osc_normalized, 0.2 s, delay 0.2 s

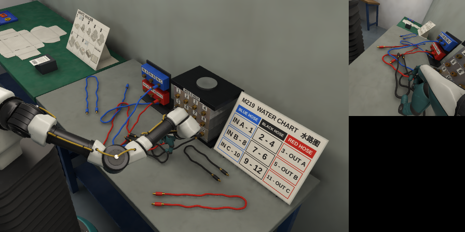R 389 -519 951, -18 15 -97, 56 83 2, 25, tips 16 19 106, 16 74 108, 7 44 74, -10 41 66, -22 39 60. Base. Camera -530 -1052 2010, 68 36 -64, 47 -88 1

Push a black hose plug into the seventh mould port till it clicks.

[0.000, 0.000, 0.000, 0.000, 0.000, 0.000, 0.48, 0.000, 0.000, 0.000, 0.000, 0.000, 0.000, 0.000, 0.000, 0.000, 0.000, 0.000, 0.000, 0.000, 0.000, 0.000, 0.000, 0.000, 0.000]
